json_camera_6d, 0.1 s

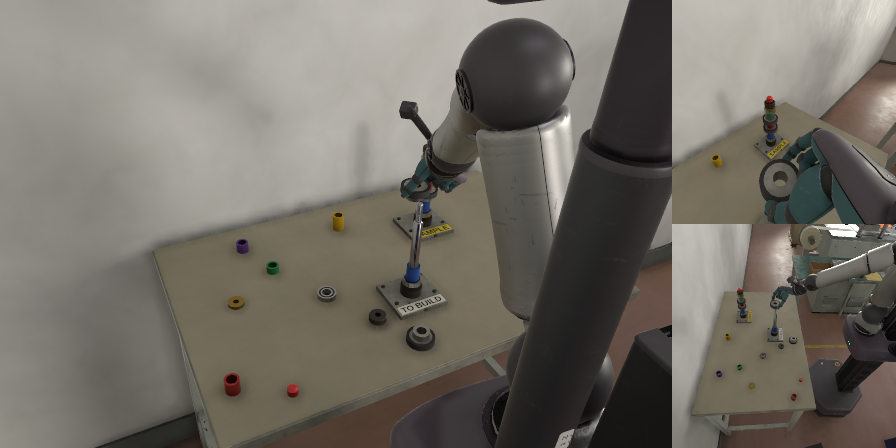R 157 -76 1095, -42 48 77, 65 -42 63, 34, tips 14 13 124, 15 80 125, 6 45 63, -10 43 56, -22 42 51. Camera 1605, 1 -82 -57
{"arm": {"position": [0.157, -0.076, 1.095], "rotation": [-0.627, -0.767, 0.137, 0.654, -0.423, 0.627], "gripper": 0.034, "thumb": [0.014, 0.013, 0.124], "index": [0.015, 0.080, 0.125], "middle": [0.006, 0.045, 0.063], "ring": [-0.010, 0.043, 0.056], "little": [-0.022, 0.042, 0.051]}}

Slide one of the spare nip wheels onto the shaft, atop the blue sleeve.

{"arm": {"position": [0.170, -0.072, 1.096], "rotation": [-0.617, -0.773, 0.148, 0.669, -0.417, 0.615], "gripper": 0.019, "thumb": [0.016, 0.029, 0.122], "index": [0.016, 0.064, 0.124], "middle": [0.006, 0.045, 0.063], "ring": [-0.011, 0.043, 0.055], "little": [-0.021, 0.041, 0.052]}}
